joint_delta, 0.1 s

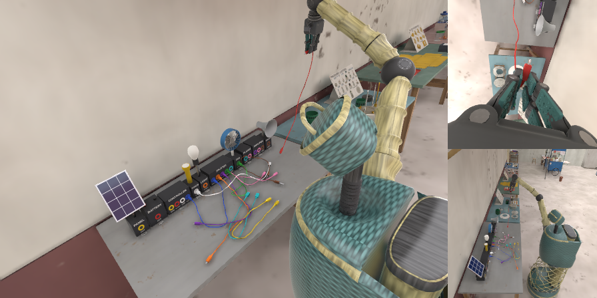R joints 164 54 41 63 -77 -109 -86, 629 -718 655, 22 -21 -95, 95 -16 25, 12. Torso joints 548. Base. Camera -153 532 976, 68 -51 -52, -66 -74 -14

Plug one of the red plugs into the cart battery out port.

R500500500500500500500488 B500500500
